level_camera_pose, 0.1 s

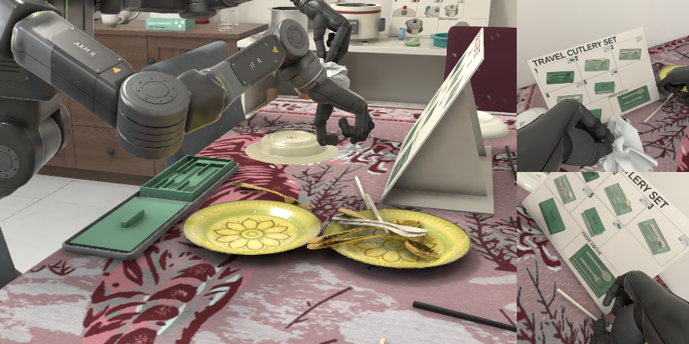R 153 356 1191, 6 100 2, 99 -6 9, 11, tips 17 28 106, 18 64 108, 6 44 74, -10 40 66, -21 39 59. L 144 243 1452, -14 90 -40, -94 0 33, 0, tips 15 -40 125, 24 -50 126, 3 -47 125, -10 -43 56, -22 -42 51. Base. Camera 1197, 0 32 95, 100 1 0
R538589548506600502599494509011t500500500i500500500m500500500r500500500l500500500 L536561613486590460406500533000t500500500i500500500m500500500r500500500l500500500 B500500500

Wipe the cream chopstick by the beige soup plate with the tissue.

R542593551501600501600499502008t500502500i500498500r500500499l499500499 Lt503480492i497508497m502507496l501500499
